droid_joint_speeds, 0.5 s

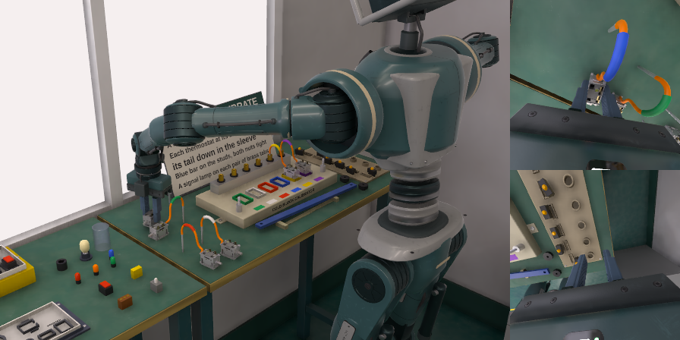R joints 74 83 -87 113 -97 80 -149, 370 -402 127, 0 -1 -100, 0 -100 1, 31. L joints 85 40 -116 63 -80 62 130, 552 336 25, 0 0 -100, -95 -32 0, 24. Torso joints 496. Base. Camera -692 1211 849, 64 -65 -42, -71 -70 0

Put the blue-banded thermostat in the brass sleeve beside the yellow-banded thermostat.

[0.00, 0.00, 0.00, 0.00, 0.00, 0.00, 0.00, 0.72, 0.33, 0.13, 0.07, 0.33, -0.02, 0.31, -0.26, 0.86, 0.000, 0.000, 0.000, 0.000]
